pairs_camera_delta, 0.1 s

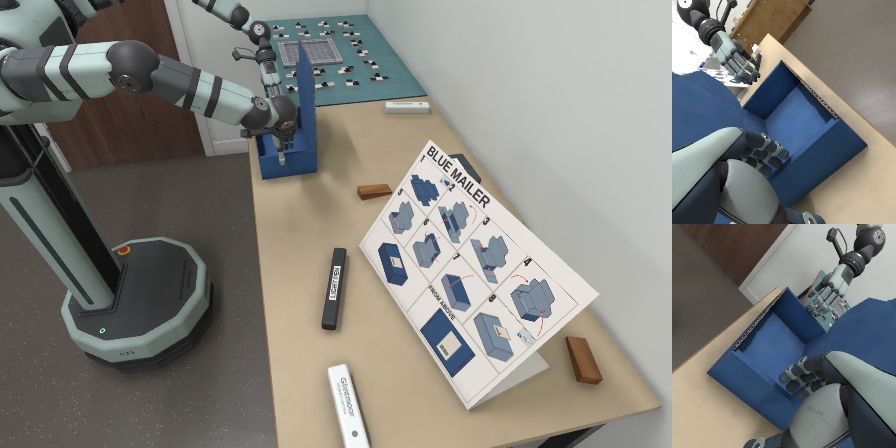R -140 -184 1062, -1 71 70, -7 -70 71, 62, tips 12 2 104, 18 77 105, 4 77 105, -10 77 102. L -206 -392 1286, 1 71 70, -39 -64 66, 63, tips 13 -2 104, 18 -77 105, 3 -79 107, -11 -77 102. Base. Camera 1511, 1 -70 -71

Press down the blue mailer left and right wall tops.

R: position x=+2 y=-1 z=-1 rotation rx=+0.0 ry=+0.2 rz=+0.5 grip=+1 thumb thumb_x=+0 thumb_y=+0 thumb_z=+0 index index_x=-1 index_y=+0 index_z=+0 middle middle_x=+0 middle_y=+0 middle_z=+0 ring ring_x=+0 ring_y=+0 ring_z=+0 | L: position x=+1 y=-10 z=-10 rotation rx=+1.0 ry=-0.9 rz=+0.6 grip=+3 thumb thumb_x=+0 thumb_y=+0 thumb_z=+0 index index_x=+0 index_y=+0 index_z=+0 middle middle_x=-2 middle_y=-7 middle_z=+1 ring ring_x=+0 ring_y=+1 ring_z=+0 | base forward=+0 left=+0 turn_left=+0.0
